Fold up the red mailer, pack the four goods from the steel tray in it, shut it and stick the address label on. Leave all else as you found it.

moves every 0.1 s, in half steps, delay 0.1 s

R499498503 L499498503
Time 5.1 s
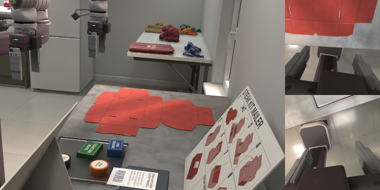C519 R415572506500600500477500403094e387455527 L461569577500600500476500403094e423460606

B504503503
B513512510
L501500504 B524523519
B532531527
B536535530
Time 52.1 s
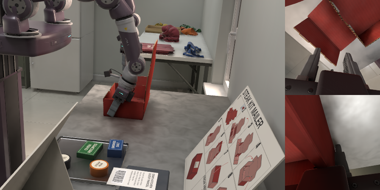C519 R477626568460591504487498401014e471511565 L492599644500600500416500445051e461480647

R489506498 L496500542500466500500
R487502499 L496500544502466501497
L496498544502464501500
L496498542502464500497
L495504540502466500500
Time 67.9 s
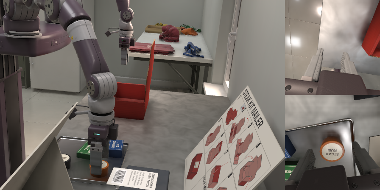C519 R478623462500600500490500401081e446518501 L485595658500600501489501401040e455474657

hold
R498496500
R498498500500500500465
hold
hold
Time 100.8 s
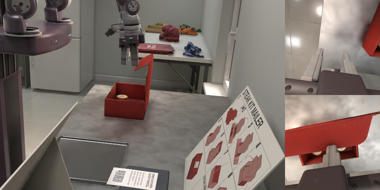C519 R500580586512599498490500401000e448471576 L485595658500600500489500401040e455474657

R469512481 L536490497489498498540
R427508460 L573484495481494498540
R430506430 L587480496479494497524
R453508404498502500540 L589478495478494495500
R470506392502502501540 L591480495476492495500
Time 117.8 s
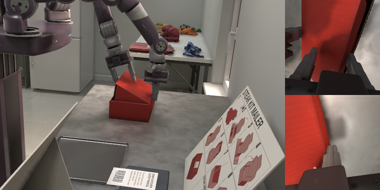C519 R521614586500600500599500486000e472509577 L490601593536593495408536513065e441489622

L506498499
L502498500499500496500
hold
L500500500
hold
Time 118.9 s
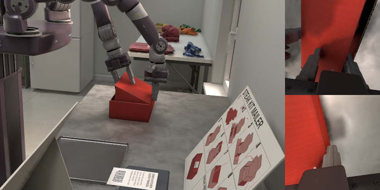C519 R521614586500600500599500486000e472509577 L490604593537593495408537513051e440493623

L478524503501500512505
L473526506502500516500
L470524505503500520512
L479522505502500518500
L487528505503500512500
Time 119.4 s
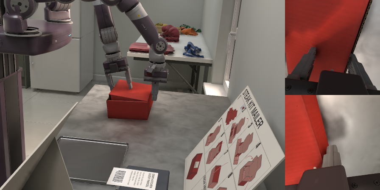C519 R521614586500600500599500486000e472509577 L485609593525597497404525513069e445492618

L493530504501500506500
R501496496 L495534503
R515476468 L499534502
R528456436 L505534503
R517450416 L507534502501500498500
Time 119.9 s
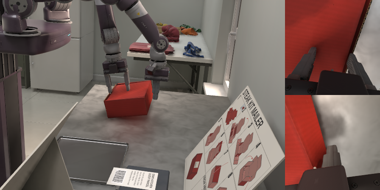C519 R522611581501600500599499486000e472508575 L483610594520598497403520513068e449491615

R498454406500506502500 L507528502
R503518530500500500500 L502500500500500500500
hold
hold
hold
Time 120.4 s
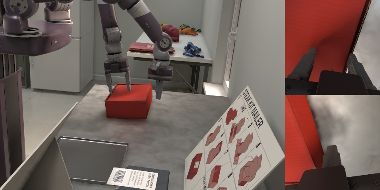C519 R525609578500600500599500486000e472506571 L484609593518598497403518513069e450490615

L495506503
hold
hold
R497488478500500500540 L499504504500500498461
R491474453 L499500504
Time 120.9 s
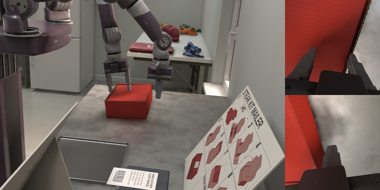C519 R524609577500600500599500486000e472506571 L483609593519598497403519513069e450490615

R488468443 L500498502
R488468443500504500500 L503492497
R489470443498522500500 L504490499
R487470444498540500500 L504488501
R483470445500550502500 L500486502
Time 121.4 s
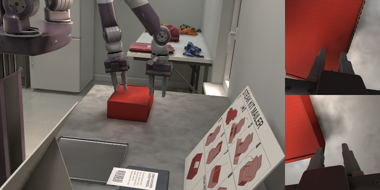C519 R522601562501600500597499475040e470497563 L484608593519598497403519513030e450489616

R475472448500552502500 L498476500
R463476457500550500500 L497446503
R449480469498550500500 L496418509500496500500
R440486479499552502500 L500422533499474504500
R436490491500552502500 L503444557496448507500
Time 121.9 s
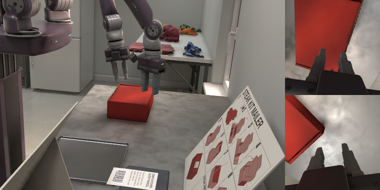C519 R512594550501600500574500432040e465487555 L485595594519598497402520509030e447479618

R437492494500550500500 L509476572494428508500
R435494495500550500500 L511498582494418510500
R435494495500550502500 L508508584494414510500
R435492495500550502500 L507508583494412510500
R435492495500550502500 L509508582494412510500
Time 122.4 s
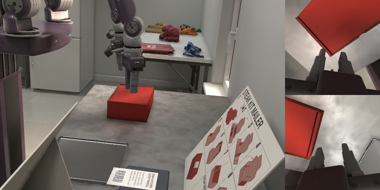C519 R493593547501600500528500404040e456476553 L487591617510599502425509435030e450473632

R433494495500552502500 L509508582494414510500
R433494495500552502500 L509510582494414508500
R439494494500546502500 L508508576494420508500
R462496497500528502500 L503504549497450505500
hold
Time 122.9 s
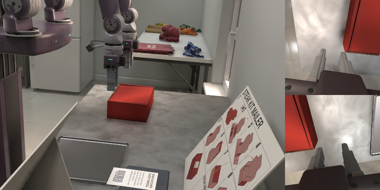C519 R478591546501600500486500401040e450470551 L490593636501600500485500401030e456475644

hold
hold
R498498500 L498500500500500500500
hold
R496498501
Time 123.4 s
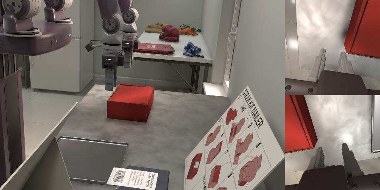C519 R477591546500600501486501401040e450470551 L490594636501600500486500401030e456475644

R496498501
hold
hold
R500500498500502498500
R509504487499510494500 L498498500
R525514465496522484500
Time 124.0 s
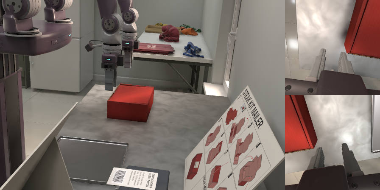C519 R478592545502600500483500401040e450471550 L490594636501600500486500401030e456475644

R542522436494538475500
R554526409494554465500
R559528383495566454500e513538433 Le500500500
R557524359497576443500e508546420
R547514337499582434500e495554411
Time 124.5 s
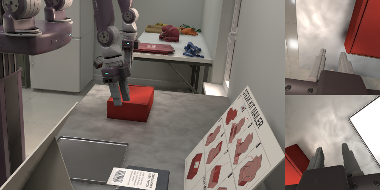C519 R491599523529595489443508419040e453477540 L490593636501600500486500401030e456475644

R529502327501584428500e484560407
R506490326506582421500
R481480334507578418500
R458470350507570418500
R442464370508560420500
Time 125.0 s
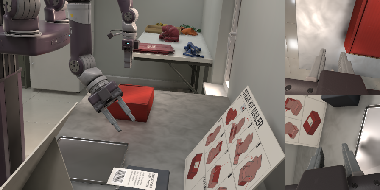C519 R493597473567557453429568482040e444497511 L490593636501600500486500401030e455475644

R432462395507548426500
R429464418505538435500
R437468441502528446500
R454474464499520463500
R473484482499510480500
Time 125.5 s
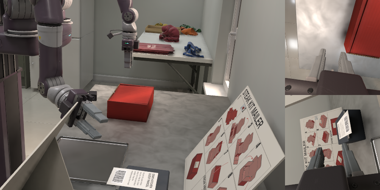C519 R477589453571523433472596504040e432508499 L490593636501600500486500401030e456475644

R488494495498504490500
hold
hold
R500502500500500500500
R506530492
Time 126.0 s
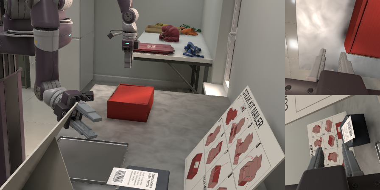C519 R476589452570520432476597503040e431510498 L490594636501600500486501401030e456475644

R512560483
R514570480
R512560483500502500500
R506534492
hold
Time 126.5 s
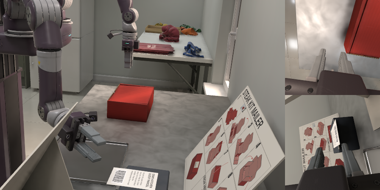C519 R480605447570519431476597503040e433526497 L490594635501600500485501401030e456475644

hold
hold
R515510484
R531522468
R535522465
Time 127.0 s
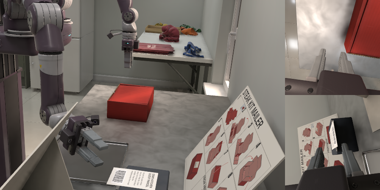C519 R482606444570519431476597503040e434527497 L490594636501600500486500401030e456475644

R533512467
R530506472
R524500478
R512498489
hold
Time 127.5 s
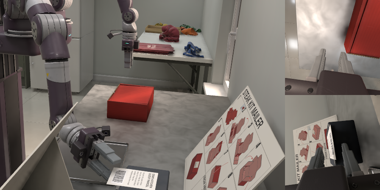C519 R491609436570519431476597503040e436534498 L490594636501600500486500401030e455475644

hold
R500496502502500500460
hold
hold
hold
R497504503500500502500
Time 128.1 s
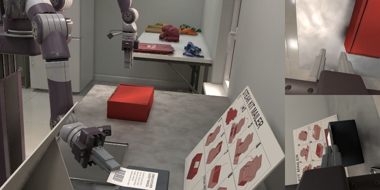C519 R491609436570519431477597504000e436534498 L490594636501600500486500401030e456475644

hold
hold
hold
R491496506
R485488508
R482482510
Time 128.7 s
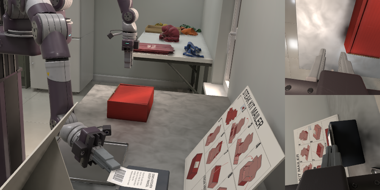C519 R491609436570519431477597504000e436534498 L490594636501600500486501401030e456475644

R482474512
R468454528
R453436546e488422493 Le500500500
R456434564
R467446578
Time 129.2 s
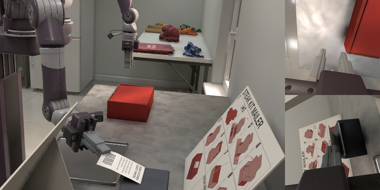C519 R482597444570521431476597505000e434516497 L490593636501600500486501401030e456475644

R489466593
R510480602
R519490606
R522492608
R522492608
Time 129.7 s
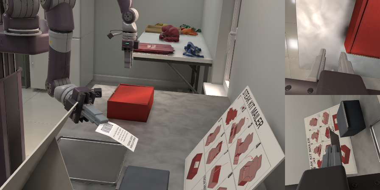C519 R482591471570521431475597505000e445510510 L490594636501600500486501401030e456475644

R520492608
R520494608
R522492608
R522492610
R522494610
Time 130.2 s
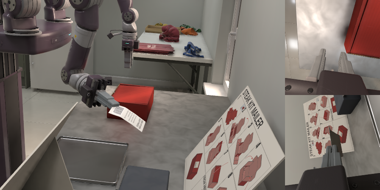C519 R487589500570521431476597505000e461510538 L490594636501600500486501401030e455475644

R522492608
R522492608
R520494608
R519494606
R521492606
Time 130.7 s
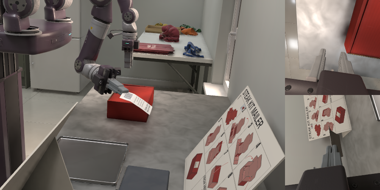C519 R493587529570520431476597504000e463508575 L490594636501600500486501401030e455475644

R520494600
R510498561
R503498520
hold
hold
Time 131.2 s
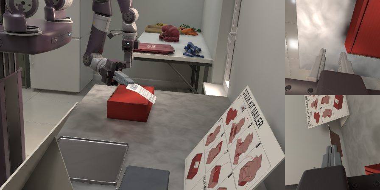C519 R497586546570520431476597504000e460507588 L490594636501600500485500401030e455475644

hold
hold
hold
R500500498
hold
